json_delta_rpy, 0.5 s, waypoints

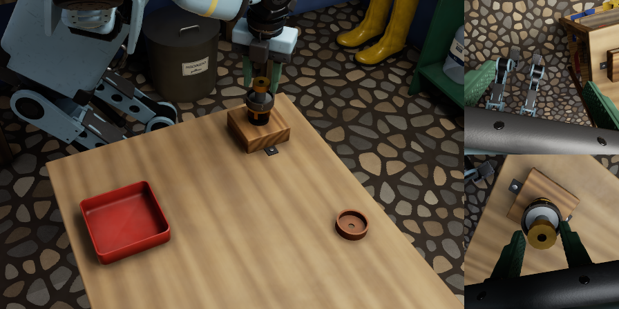R 412 -352 137, -1 0 -100, 96 -28 -1, 43. L 426 -76 262, 0 0 -100, 0 -100 0, 110. Camera 379 -1176 782, -2 70 -72, 100 4 2

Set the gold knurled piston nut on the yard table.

{"right": {"position": {"x": 0.5, "y": -0.1, "z": 0.1}, "rotation": {"roll": 0.0, "pitch": -0.1, "yaw": 6.9}, "grip": 0.00}, "left": {"position": {"x": -0.1, "y": 0.2, "z": 0.1}}}
